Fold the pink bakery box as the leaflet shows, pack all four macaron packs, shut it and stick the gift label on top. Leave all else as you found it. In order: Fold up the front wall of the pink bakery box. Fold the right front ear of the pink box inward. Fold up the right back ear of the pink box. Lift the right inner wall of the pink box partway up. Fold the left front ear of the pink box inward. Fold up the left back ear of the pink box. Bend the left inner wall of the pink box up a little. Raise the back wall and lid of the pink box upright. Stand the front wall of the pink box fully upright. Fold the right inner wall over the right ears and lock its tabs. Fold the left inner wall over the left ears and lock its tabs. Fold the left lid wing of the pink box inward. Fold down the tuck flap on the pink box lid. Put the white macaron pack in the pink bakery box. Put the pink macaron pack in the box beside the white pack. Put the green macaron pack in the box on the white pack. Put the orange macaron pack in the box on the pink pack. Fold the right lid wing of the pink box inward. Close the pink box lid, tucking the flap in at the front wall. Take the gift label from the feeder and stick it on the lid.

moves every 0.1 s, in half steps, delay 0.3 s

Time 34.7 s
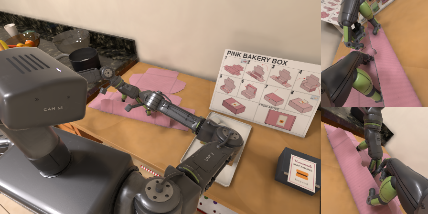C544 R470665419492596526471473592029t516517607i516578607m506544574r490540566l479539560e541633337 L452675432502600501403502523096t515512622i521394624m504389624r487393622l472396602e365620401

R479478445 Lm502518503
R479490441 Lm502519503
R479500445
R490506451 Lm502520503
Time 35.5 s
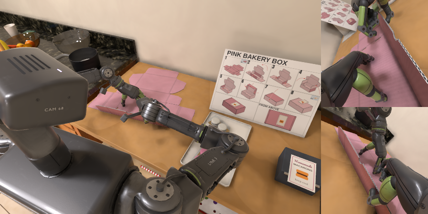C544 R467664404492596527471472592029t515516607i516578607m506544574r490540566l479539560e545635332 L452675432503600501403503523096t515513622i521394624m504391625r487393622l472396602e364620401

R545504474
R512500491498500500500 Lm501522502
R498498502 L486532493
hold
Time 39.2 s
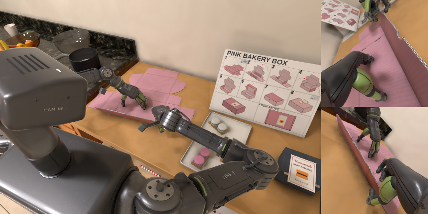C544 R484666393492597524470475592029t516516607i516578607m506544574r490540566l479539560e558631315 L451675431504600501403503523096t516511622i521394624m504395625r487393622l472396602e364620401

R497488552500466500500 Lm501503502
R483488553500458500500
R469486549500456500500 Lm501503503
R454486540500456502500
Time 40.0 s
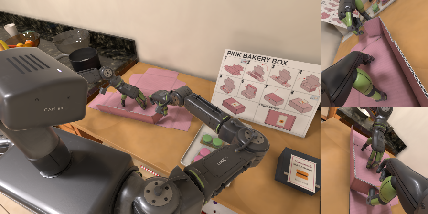C544 R481662414482597517431475568030t516516607i516578607m506544574r490540566l479539560e550623331 L451675432503600501403503523096t516510622i521394624m505395625r487393622l472396602e364620401

R443510477500472500500
R453512472500476500500t500501500 Lm500502501
R473508479
R494502494 Lm500501501
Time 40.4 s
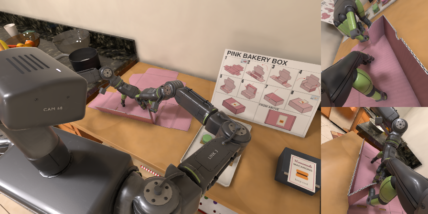C544 R468662413479597513417475550029t516516607i516578607m506544574r490540566l479539560e544625337 L451675432504600501403503523096t516510622i521394624m504394626r487393622l472396602e364620401

R527494515500514500500
R558486533500528500500 Lm499501502
R577488528500536500500
R579494512500540500500t500499500
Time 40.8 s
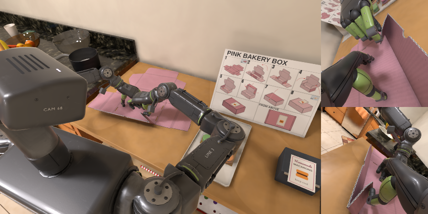C544 R462663409478597510412475541028t516517607i516578607m506544574r490540566l479539560e542626339 L451675432503600501403503523096t516510622i521394624m504394625r487393622l472396602e364620401

R570502494500540500500
R563502489500536500500e540482454
R569498522498524498500e519484479
R583492564496514496500e493488512
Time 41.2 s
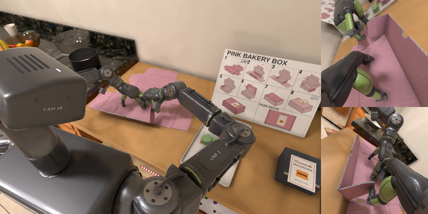C544 R478661414482597516427475564029t516517607i516578607m506544574r490540566l479539560e551623330 L451675432503600501403503523096t516510622i521394624m504394625r487393622l472396602e364620401

R586502586496508496500e474500535 Lm500500501
R580520590496506498500e464510540
R574536588498506498500
R568544584498506498500
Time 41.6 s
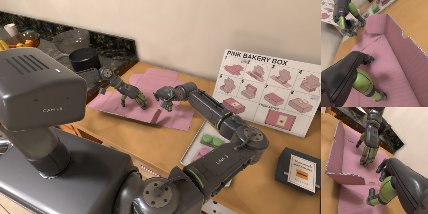C544 R492661419485597518438477575029t516516607i516578607m506544574r490540566l479539560e552621329 L451675431503600501403503523096t515510622i521394624m504394626r487393622l472396602e364620401

R549554563
R532558542500502498500
R515550521
R504536508
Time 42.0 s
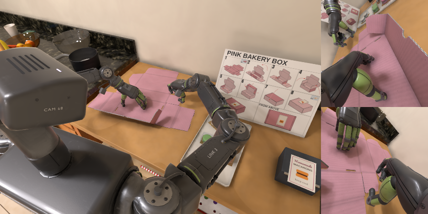C544 R510668440487598516441480578029t516516607i516578607m506544574r490540566l479539560e539625342 L451675432503600501403503523096t516510622i521394624m504394625r487393622l472396602e364620401

R498522502
R500514500 Lm499499501
hold
hold
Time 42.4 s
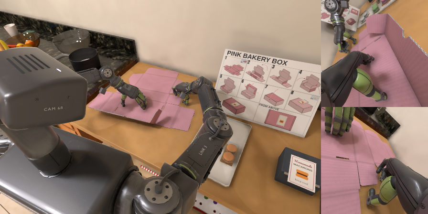C544 R513677444488598516442480579029t516516607i516578607m506544574r490540566l479539560e534629345 L451675432503600501403503523096t516510622i521394624m504394625r487393622l472396602e364620401

hold
Lm501499502
hold
Rt501499500
hold
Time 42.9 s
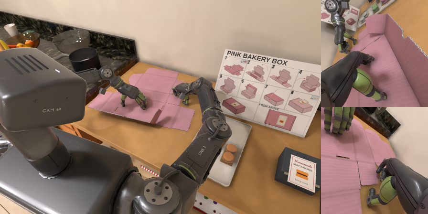C544 R513677444489598516442480579029t516517607i516578607m506544574r490540566l479539560e533629345 L451675431503600501403503523096t515509622i521394624m503394625r487393622l472396602e364620401

R494512502
R482506509 Lm501499501
R471504513
R478502509502500506500
R486500503503500512500t501500500
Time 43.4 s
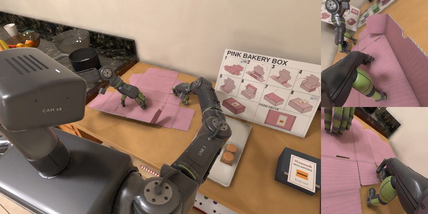C544 R513677444489598516442481579029t516517607i516578607m506544574r490540566l479539560e532629346 L451675432503600501403503523096t515509623i521394624m504394626r487393622l472396602e364620401

R488496503507500518500
R488492503509500520500t502502500
R490490503509500522500t503503499
R488486503509500522500 Lm500498500
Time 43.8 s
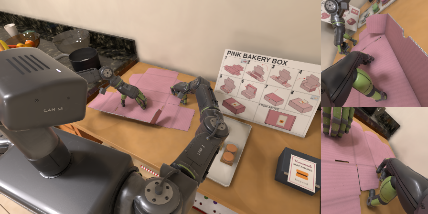C544 R510677445486598517442478579031t515515607i516578607m506544574r490540566l479539560e532629346 L451675432503600501403503523096t516510622i521394624m504394626r487393622l472396602e364620401

R488482503507500520500t504504498 Lm499498500
R484478503505500514500t504504498
R482476505504500508500t504504498
R478476505t504503499
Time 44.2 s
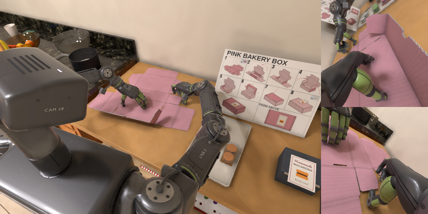C544 R510675446470593523447464577031t514514608i516578607m506544574r490540566l479539560e533633344 L451675432503600501403503523096t517510622i521394624m505394625r487393622l472396602e364620401

R474476507498500498500e504482504 Lm500497502
R470476508496500492500t505502499
R465478510497500490500 Lt501497500
R463482510495500488500t505501499 Lm500496502
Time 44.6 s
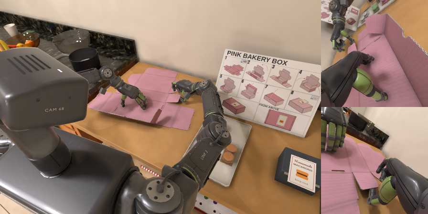C544 R509670446466591525449460576028t515517606i516578607m506544574r490540566l479539560e533633344 L451675432503600501403502523096t517511622i521394624m504395624r487393622l472396602e364620401

R459486512495498486500t504500500
R459490512495498486500t504498500
R457494512495500486500t503497501 Lt500498501
R457500514493500488500
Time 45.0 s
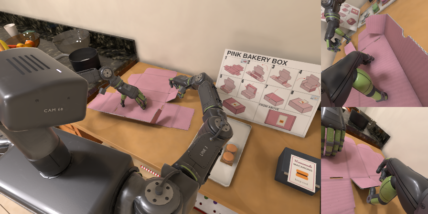C544 R506664448475594522446468577026t516520605i516578607m506544574r490540566l479539560e533625346 L451675432503600501403503523096t517510622i521394624m504394625r487393622l472396602e364620401

R455504514495500488500t503496501 Lm500497500
R453510514497500490500
R451516516t502495502 Lt500498500m501496500
R451524516502500502500
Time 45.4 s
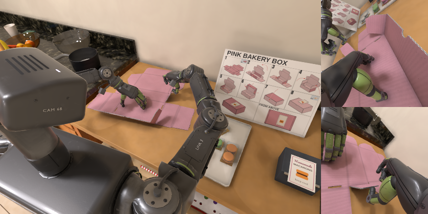C544 R500660450483597518443475578026t517519606i516578607m506544574r490540566l479539560e529621350 L451675431504600501403503523096t517510622i521394624m504394626r487393622l472396602e364620401

R455534514t501493502
R459536514506502504500t500494501
R463528514508502504500t499497500 Lt499499500
R467532510506500504500t499499500
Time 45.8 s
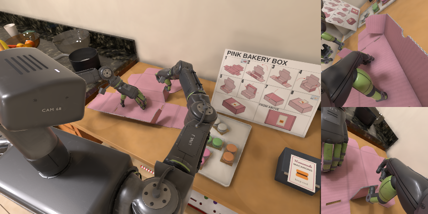C544 R489662453487598517442478578029t519516607i516578607m506544574r490540566l479539560e521621354 L451675432503600501403503522096t517509622i521394624m504393625r487393622l472396602e364620401

R474536509504500502500t499501499 Lt498499500
R480532507504500502500t499501499 Lm500498501
R492516504t499502499
R506496498t499502499
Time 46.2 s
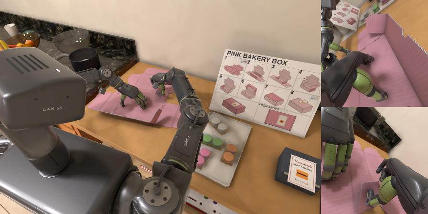C544 R482668456485597521442474578033t518513608i516578607m506544574r490540566l479539560e516624355 L451675432503600501403503522096t518509622i521394624m504393625r487393622l472396602e364620401

R526468491t499501499e536480492 Lt498499501
R545452484t499501499 Lt497498501
R561456479
R567474475 Lt497498500
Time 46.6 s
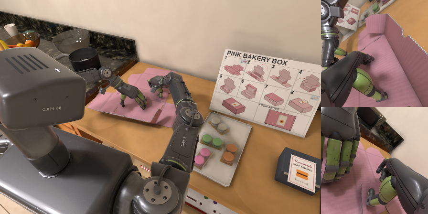C544 R479672457484596522443473577030t517515607i516578607m506544574r490540566l479539560e514627355 L451675432503600501403503522096t518509622i521394624m504393625r487393622l472396602e364620401

R571494474
R572498468498502500500 Lt497498500
R578482454494508496500e572482454
R581470436492514494500e587470440 Lt496498500
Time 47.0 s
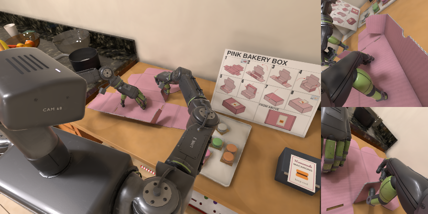C544 R493663452484596522443472577029t516517607i516578607m506544574r490540566l479539560e529623349 L451675432503600501403503522096t517510622i521394624m504394625r487393622l472396602e364620401

R578490418492514496500e590480422
R575518406494514498500e585496412
R571532403496514500500e575506404 Lm501498501
R565540409496512500500e561506405 Lt496498500
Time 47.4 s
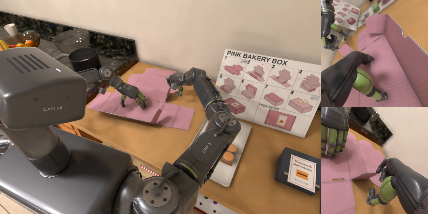C544 R509660440489597520448477582029t516517607i516578607m506544574r490540566l479539560e546620336 L451675432503600501403503522096t517510622i521394624m504393625r487393622l472396602e364620401

R550546424498510500500
R533548450498508500500 Lt496498500
R515550477 Lm501499501
R504542494
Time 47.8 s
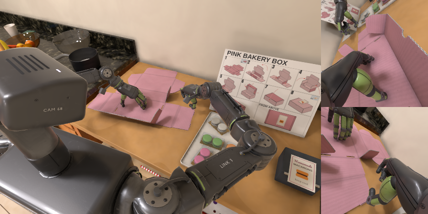C544 R523666422491598519455479587029t516517607i516578607m506544574r490540566l479539560e558620321 L451675431503600501403503522096t517510622i521394624m504393625r487393622l472396602e364620401

R498526502 Lt496498500
R498512502
hold
R500502502 Lm502500502
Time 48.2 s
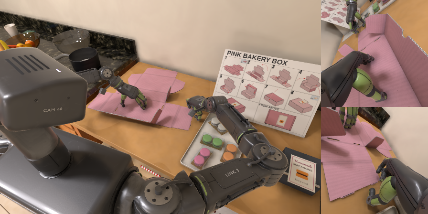C544 R527677415491598518459480589029t516517607i516578607m506544574r490540566l479539560e560625314 L451675431503600501402503522096t516509622i521394624m504393625r487393622l472396602e364620401

Rt500499500 Lt495498500
hold
hold
hold
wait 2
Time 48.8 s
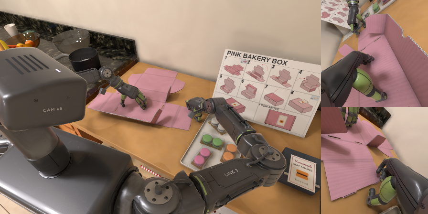C544 R527678415492598518459480589029t516517607i516578607m506544574r490540566l479539560e560625314 L451675431503600501402503522096t516509622i521394624m504393625r487393622l472396602e364620401

R488502509500498500500
R477502517500496500500 Lm502501501
R479502515502496504500
R488502509503498510500t501500500
R490496507507500516500
R490492505509500522500t503502499
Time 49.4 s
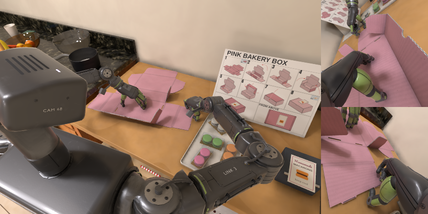C544 R524677417491598518457480588031t514515607i516578607m506544574r490540566l479539560e559625316 L451675431503600501402503522096t516510622i521394624m504393625r487393622l472396602e364620401

R492490506509500526500t504503499
R492486506509502526500
R490482507509502524500t506504498
R486478507507500520500 Lt495497500m503500502
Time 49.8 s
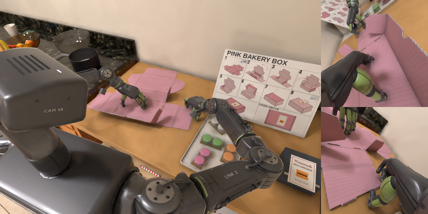C544 R524676417480595522459472587032t513514608i516578607m506544574r490540566l479539560e559628314 L451675431503600501402503522096t516510622i521394624m504394625r487393622l472396602e364620401

R482476509505500512500t506505498
R478476509
R473476511500500498500t506504498e503478510
R469476512496500492500t506502499
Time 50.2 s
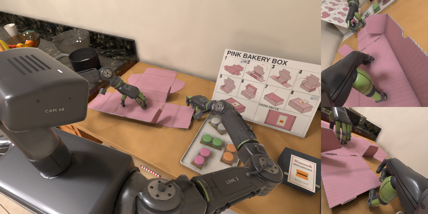C544 R524673417466590527464462585030t514515607i516578607m506544574r490540566l479539560e559633311 L451675431503600501402503522096t515510622i521394624m504394625r487393622l472396602e364620401

R465476514495500490500 Lm502498502
R461480514495500486500 Lt498498501
R459484516495500484500t504500500
R459490516493500484500t504499500 Lm503498501
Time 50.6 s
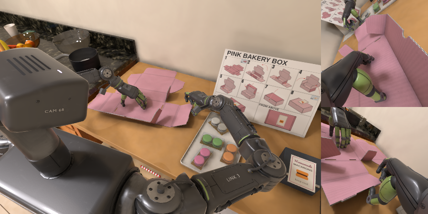C544 R522667418470592526463464586027t516518606i516578607m506544574r490540566l479539560e560629312 L451675431503600501402503522096t514510622i521394624m504395625r487393622l472396602e363620400

R465498512491500478500t503498501 Lt499498500m503497500
R478504507491500476500
R504494498495502484500t501497501
R524480491498498494500t501497501 Lt499499501
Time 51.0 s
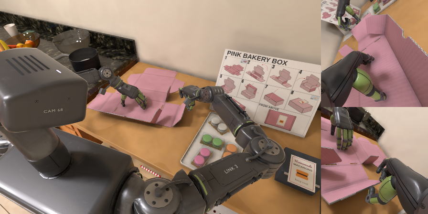C544 R516661421484596521458474587026t519519606i516578607m506544574r490540566l479539560e559619320 L451675432503600501402503522096t514509622i521394624m504395626r487393622l472396602e363620401

R522466495506484500500t498498500 Lt499499501m502498501
R506466502510472505500t497500500 Lt499499500
R498480504508478504500t497500500 Lt500499500
hold
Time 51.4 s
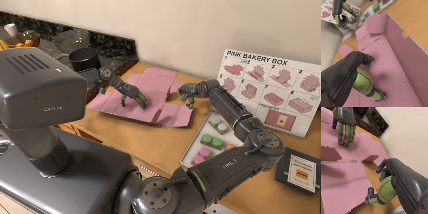C544 R519657420490598519452478585029t519516607i516578607m506544574r490540566l479539560e559616319 L451675432503600501402502522096t515509623i521394624m505394625r487393622l472396602e364619401

hold
R500498500
Lm501497500
hold
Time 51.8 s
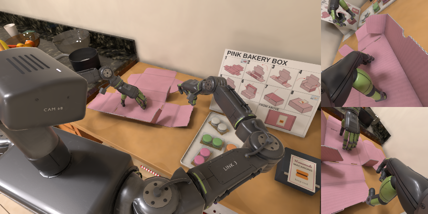C544 R518655420486597521445475579029t516516607i516578607m506544574r490540566l479539560e559618320 L451675432503600501402503522096t515509622i521394624m505394625r487393622l472396602e364620401

Lt500499500
Lm501497501
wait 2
Rt500499502i500501504m500500502 Lt501499500
Rt502494510i500508512m499501515r500498507l500499501
Rt502485516i502519517m498519539r499505532l502496516 Lt501499501
Rt498477513i503524511m498543546r496534552l498514542 Lm501497502
Rt498480507i505514505m499553533r499564545l493548545
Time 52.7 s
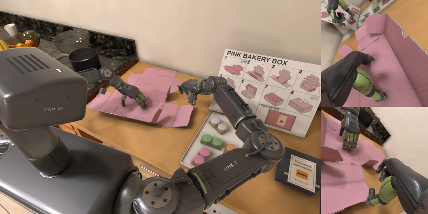C544 R518655420486597521445475579030t516516608i516579610m506543576r490540566l479539560e559618320 L451675432503600501403502522096t515509622i521394624m504394625r487393622l472396602e364620401

Rt500488501m500539512r499559522l491563525
Rt500495500i502503500m500522501r499530503 Lt501499500
Rt499497499m500512499r499512498l500520495 Lm500496501
Rl501508496 Lm500496500
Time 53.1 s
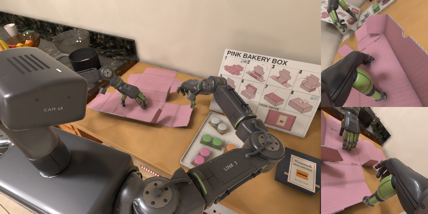C544 R518655420486597521445475579084t516494624i519603625m504582624r489571620l477553603e559618320 L451675432503600501403503522096t515509623i521394624m504394626r487393622l472396602e364620401

R500500500502498502500l500506497
R505502488513490513500
R511506477527480525500 Lt502500500m501496500
R515512473532474532500
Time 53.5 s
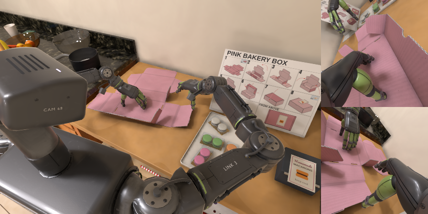C544 R518655420486597521445475579096t515488623i521604625m504605625r487605622l472600604e559618320 L451675432503600501403503522096t515509623i521394624m504394626r487393622l472396602e364620401

R513520477533476530500
R505540486523486519500e487560481
R492560498510494508500e484544495
R469546510e483528511
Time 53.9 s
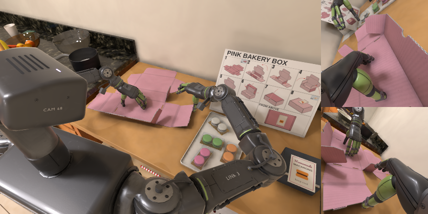C544 R519656416468589533441454566096t515488623i521604625m504606625r487606622l472604602e560628313 L451675432503600501403502523096t515509622i521394624m504394625r487393622l472396602e364620401

R449518517500498500500e487510519
R445484519500496498500
R449464515498494498500 Lt502500500
R451450516496492498500t502505502
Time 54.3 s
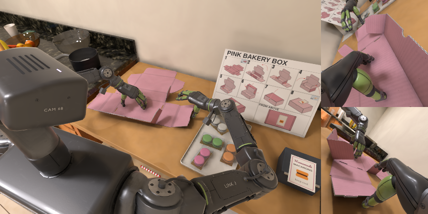C544 R515665416458582539441442556096t515487623i521604625m504606625r487606622l472604602e556639312 L451675432503600501403502523096t515509622i521394624m504394625r487393622l472396602e364620401

R453440516496492496500 Lm500496501
R449434515496490496500t502504501
R445436517496490496500e490456544
R437442519496490496500e484456547
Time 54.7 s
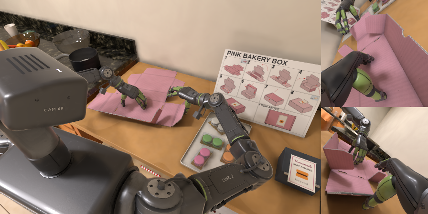C544 R505657419458583536437445554096t515487623i521604625m504606625r487606622l472604602e555633319 L451675432503600501403502523096t515509622i521394624m504394625r487393622l472396602e364620401

R431450521496490494500e475462551
R425460524496490494500e467468552
R421470524496490496500e461472554 Lt503500500
R419484526498492498500e457478552
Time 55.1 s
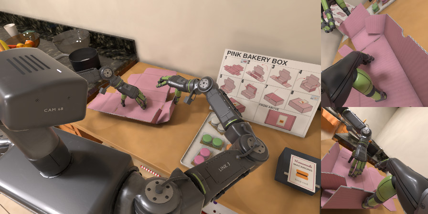C544 R495646422458585531432448552096t515488623i521604625m504606625r487606622l472604602e553626326 L451675432503600501403502523096t515509622i521394624m504394625r487393622l472396602e364620401

R419496526498494498500e454488548
R423506526t501503500e454498542
R431514523t501504500e458504534
R457512514
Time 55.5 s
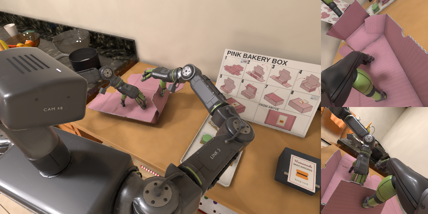C544 R476639428459588525426452547096t516488623i521604625m504606625r487606622l472604602e542620340 L451675432503600501403503523096t516509622i521394624m504393625r487393622l472396602e364620401

R488502503 Lm500497501
R537488488
R579476474
R604478467502504502500t499500500e559500449
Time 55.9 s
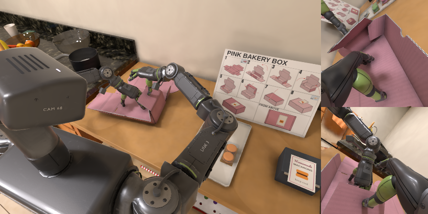C544 R464641432460588524425453547096t516491623i521604625m504606625r487606622l472604602e536620345 L451675432503600501403503523096t516508622i521394624m504393625r487393622l472396602e364620401

R606486465504508504500e561502439 L496532494
R604482467502508504500e553502441 L500516504498496508500
R594474473500506500500t499499501e540492452 L505494514498488508500
R555462485491500488500t500497500e515462489 L507466516t499501501
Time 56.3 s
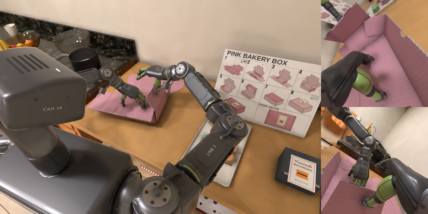C544 R477638428460588525426452548096t516492623i521604625m504606625r487606622l472604602e544620338 L451675432503600501403503523096t516508622i521394624m504393625r487393622l472396602e364620401

R512454495481494473500t500497500e487432527 L504440508500494504500t498503501m498501501
R484456499480490469500e470424547 L498446498t497503501m500503500
R478466501483492471500 L494472498m500503499
R484478501489496483500 L498488498
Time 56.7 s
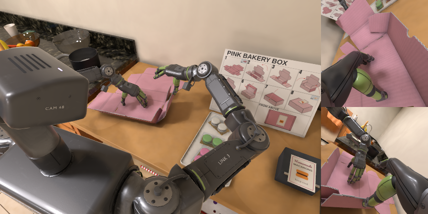C544 R496632422464590524426457552096t515490623i521604625m504606625r487606622l472604602e551613332 L452671435500600499402500518096t517510623i521394624m504390626r487393622l472396602e366616402

R496494500496498494500
hold
hold
R500498496 L500498498
